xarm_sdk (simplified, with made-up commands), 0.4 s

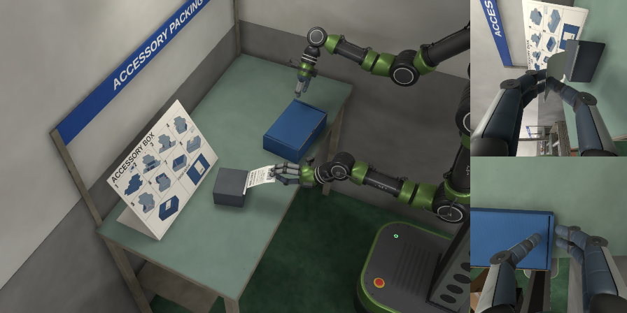R 694 -152 962, 13 1 -99, 4 -100 0, 21, tips 0 -20 145, 12 19 147, -12 19 147. L 603 286 970, 96 28 -7, -6 -2 -100, 0, tips 0 4 143, 12 -7 147, -12 -7 147. Base. Camera 191 1211 2259, 34 -55 -76, -88 -47 -5
right.set_servo_cartesian([693.9, -152.1, 962.1, -179.9, -7.5, 2.3])
right.set_gripper_position(144)
right.move_thumb(0.0, -19.7, 145.5)
right.move_index(11.5, 18.8, 146.7)
right.move_middle(-11.5, 18.6, 146.7)
left.set_servo_cartesian([603.4, 286.2, 970.5, -93.8, 0.0, -73.4])
left.set_gripper_position(0)
left.move_thumb(0.0, 3.6, 143.0)
left.move_index(11.5, -7.1, 146.6)
left.move_middle(-11.5, -6.8, 146.9)
base.move(0.0, 0.0, 0.0)

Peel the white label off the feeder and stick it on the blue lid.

right.set_servo_cartesian([694.0, -152.1, 962.1, -179.9, -7.6, 2.3])
right.set_gripper_position(146)
right.move_thumb(0.0, -19.2, 145.1)
right.move_index(11.5, 18.3, 146.8)
right.move_middle(-11.5, 18.5, 146.8)
left.set_servo_cartesian([604.3, 246.8, 982.7, -93.1, -0.5, -76.7])
left.move_thumb(0.0, -19.5, 128.9)
left.move_index(11.5, 14.9, 134.6)
left.move_middle(-11.5, 17.0, 133.0)
base.move(-0.2, -0.1, 0.0)
